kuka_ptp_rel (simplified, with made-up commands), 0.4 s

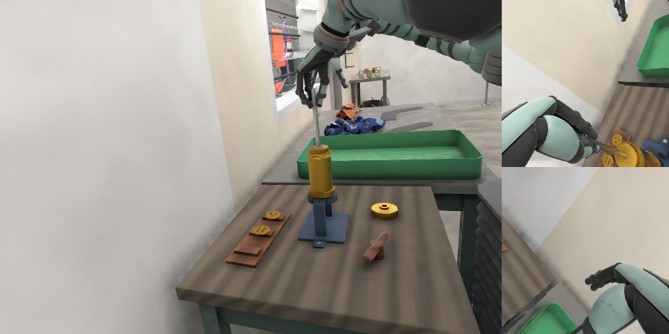R joints 108 91 -68 113 112 -91 78, 540 -278 294, 0 0 -100, 100 0 0, 81, tips 13 -10 103, 18 89 104, 3 90 105. L joints 119 54 -73 102 110 -85 75, 540 19 297, 0 0 -100, -87 48 0, 1, tips 13 -33 104, 18 -45 105, 3 -47 105. Torso joints 150. Camera 459 694 391, 32 -89 -31, -95 -29 -14

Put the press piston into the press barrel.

R: PTP_REL {A1 0.00, A2 -0.05, A3 -0.01, A4 -0.05, A5 -0.02, A6 -0.01, A7 0.00}
L: PTP_REL {A1 -1.30, A2 -0.11, A3 -0.38, A4 1.22, A5 -1.99, A6 1.03, A7 0.76}
L: GRIP(0.4)
